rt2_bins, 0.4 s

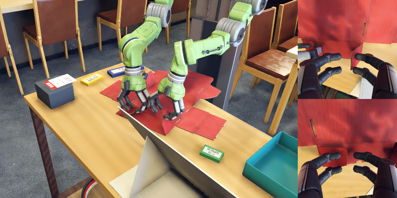R 607 -49 25, 15 18 -97, -3 98 18, 27, tips 18 -22 132, 18 21 131, -18 21 131, -18 -21 130. L 607 72 60, 15 -18 -97, 3 98 -18, 28, tips 18 23 132, 18 -21 130, -18 -21 130, -18 21 131. Base. Camera 1336 441 672, -72 -42 -56, -53 85 4

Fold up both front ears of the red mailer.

0 127 91 148 128 128 128 199 128 127 128 128 128 128 128 128 128 128 128 128 128 109 105 129 128 128 199 128 127 126 128 128 128 128 128 128 128 128 128 128 128 128
